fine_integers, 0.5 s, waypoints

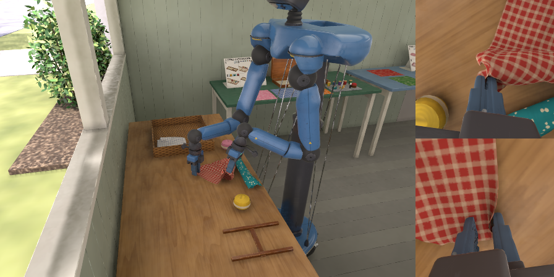R 501 -32 13, 0 0 -100, 69 73 0, 22. L 355 124 107, 31 0 -95, -62 -76 -20, 2. Base. Camera 714 1256 929, -19 -86 -48, -97 22 -2
50119,-3244,1325,11573,29164,13,2202,35494,12404,10685,-28133,10340,-4444,190,0,0,0

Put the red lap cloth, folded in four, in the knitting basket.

49926,-3379,1195,11571,29175,18,1304,35513,12397,10686,-28137,10333,-4440,342,0,13,2
